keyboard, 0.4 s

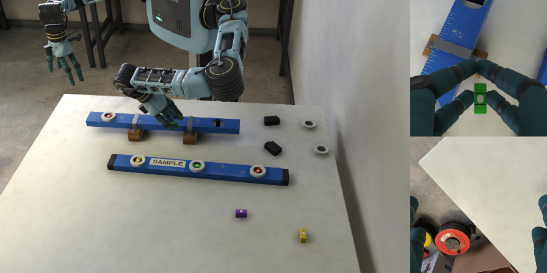R -496 771 1296, 0 100 0, 75 0 -66, 112, tips 19 -66 131, 19 66 131, -19 66 131, -19 -66 131. L -97 819 1087, 59 79 16, 25 1 -97, 0, tips 18 5 131, 19 -9 130, -19 -11 131, -19 15 131. Base. Camera 929, 0 63 77, 100 0 0

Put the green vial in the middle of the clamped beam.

R> a1 w1 L> a28 f5 w44 e13
